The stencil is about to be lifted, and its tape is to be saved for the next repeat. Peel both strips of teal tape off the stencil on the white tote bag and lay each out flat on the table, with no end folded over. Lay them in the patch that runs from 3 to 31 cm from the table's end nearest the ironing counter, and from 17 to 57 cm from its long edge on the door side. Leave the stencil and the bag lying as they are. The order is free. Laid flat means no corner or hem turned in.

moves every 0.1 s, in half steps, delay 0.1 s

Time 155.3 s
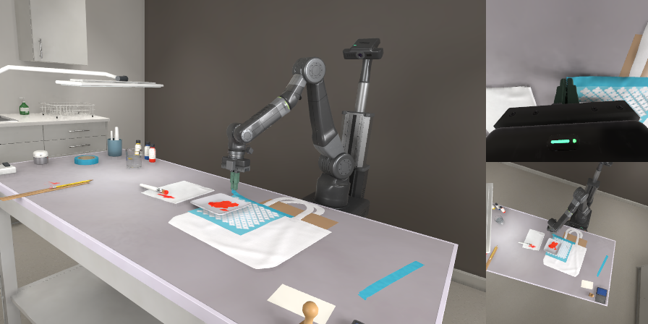C514 R498607569500600496583498444001e564484583

R511492505501500502500
R511492505
R511492505502500501500
R511492505502500501500
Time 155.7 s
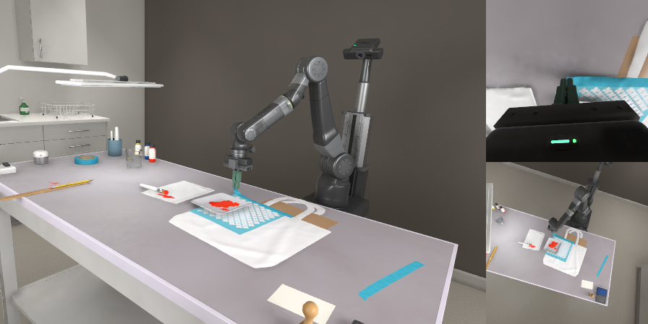C514 R500606570499600496583499444001e566483583

R509494505501500502500
hold
R504498501
hold
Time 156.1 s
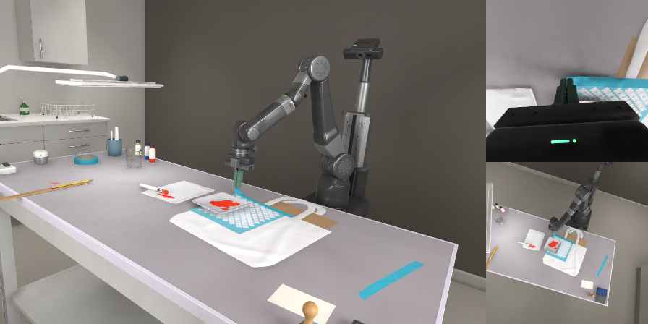C514 R501605571498600497583500444001e568482584

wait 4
R496500501501500498500
R490504499499498498500
R486506498499498498500
R486504498499498498500
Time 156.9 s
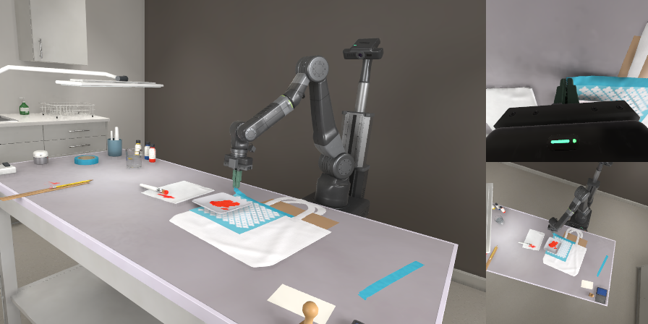C514 R499606570499600497584499445001e566483583

R486502498499496498500
R486504498499496498500
R486504498
R486502498499498498500
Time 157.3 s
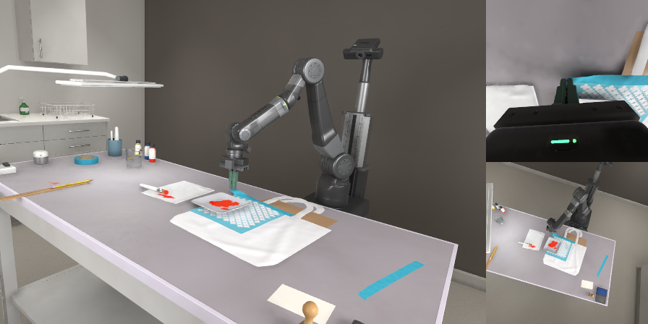C514 R496607570501600496585497447001e562485583

R486502498499496498500
R486502498498496499500
R488500498500496500500
R488500498500496500500
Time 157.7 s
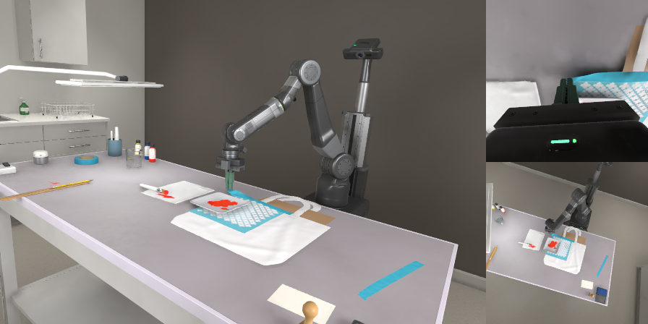C514 R493608570502600495586495449001e560487582

R486500498499496498500
R486500498499496498500
R488502498
R488502498498498499500
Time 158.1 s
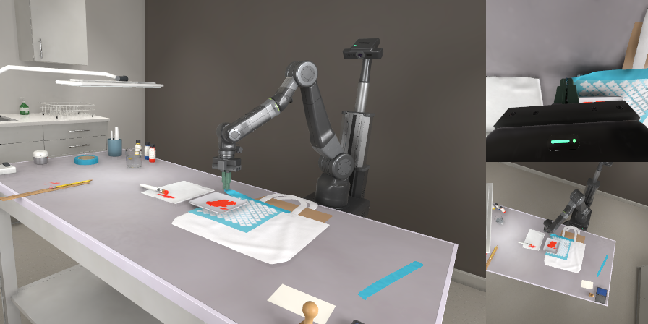C514 R489608569504600495587494452001e556489582

R488502498498496499500
R488504498
R492504500
R494504500
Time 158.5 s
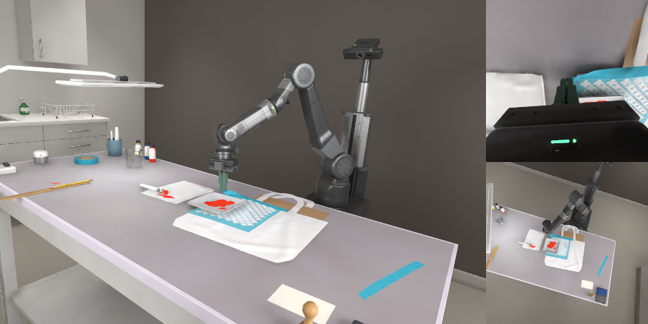C514 R486609569505600494588493453001e554490581

R498502501
hold
hold
hold
R503500503499500502500
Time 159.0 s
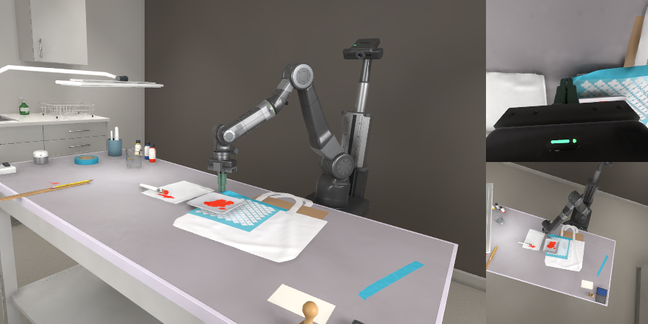C514 R486610569505600494588493453001e553491581

R505502504
R506504506499502504500
R506504506498502506500
R506502506498502506500
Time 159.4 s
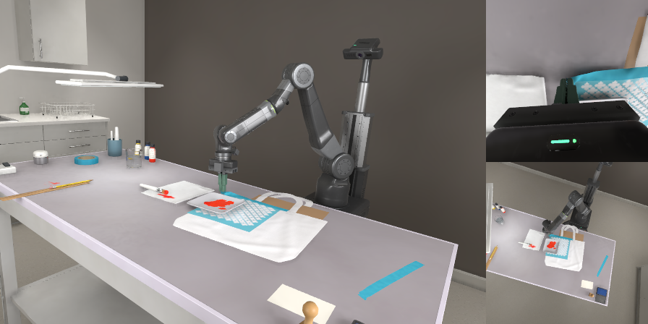C514 R486611570502600493588495453001e554490582

R507502504
R507502504499500504500
R505502504499500504500
R503502503499500504500
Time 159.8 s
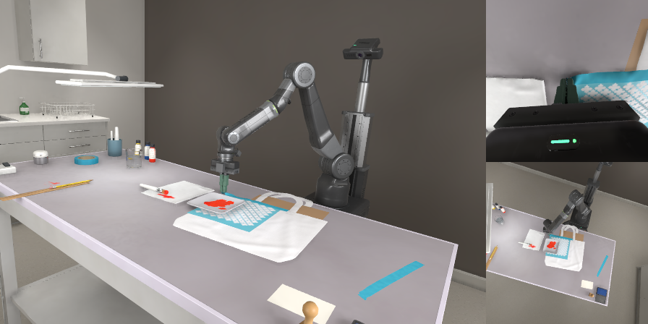C514 R487612571499600493588497452001e555489583

R504502501499500504500
R504502501
R504502501499500504500
R503504503
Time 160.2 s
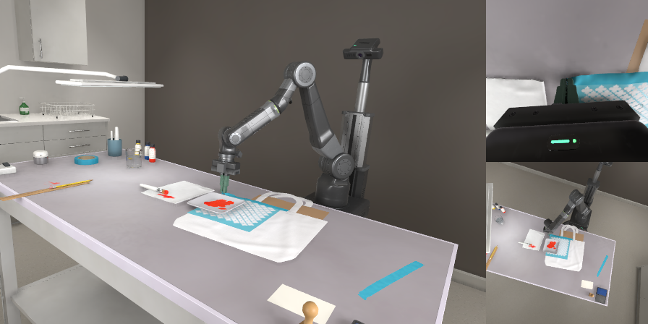C514 R487612571496600492588499452001e555489583

R506502502499500502500
R504502501499500502500
R504502501
hold
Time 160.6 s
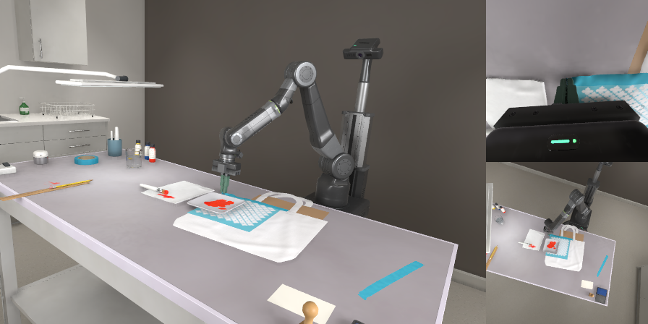C514 R487613571495599491588501452001e556489583

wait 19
R504500501
R508488500
R511476497
R509480497
R519492491
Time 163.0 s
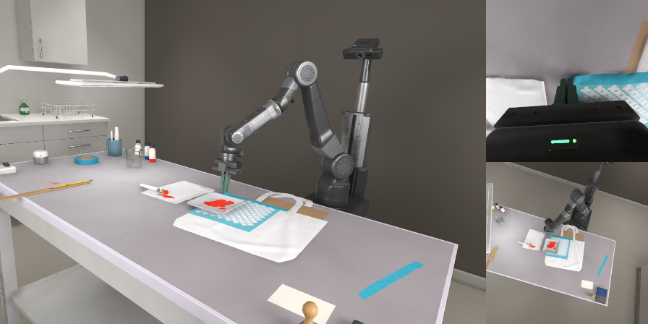C514 R488610571495600491588500452001e558487583

R597498450
R684498403
R700496400
R499502502499500498500
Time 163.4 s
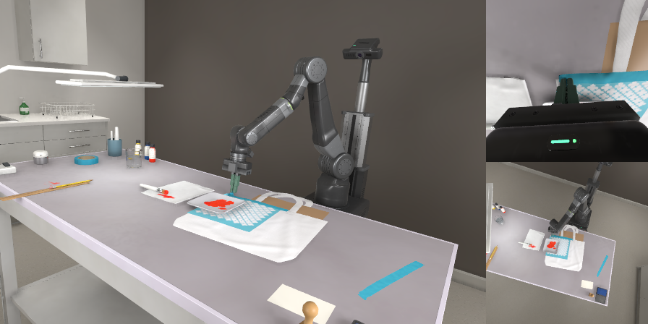C514 R498609566494599492588501452001e564484582

hold
hold
hold
hold
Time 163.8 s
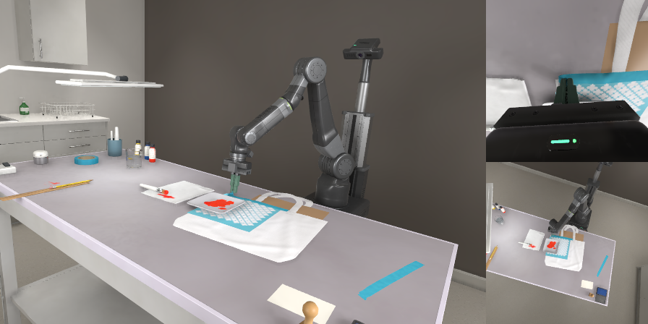C514 R498609566494599492588501452001e565484582

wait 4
R502498501500496500500
hold
R504498501500496500500
R504498501500494500500
R504498501500494500500
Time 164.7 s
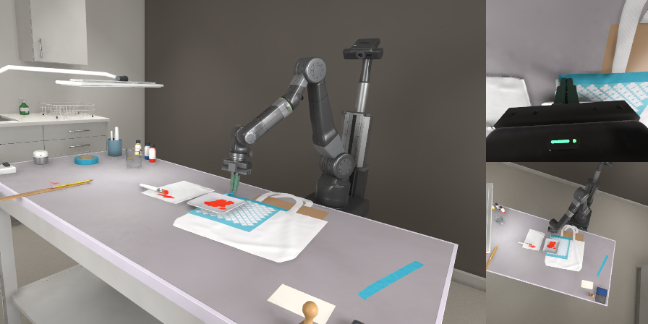C514 R498609566495600492589501455001e565484582

R504500501500496500500
R504500501500496500500
R504498501502494501500
R504498501502494499500
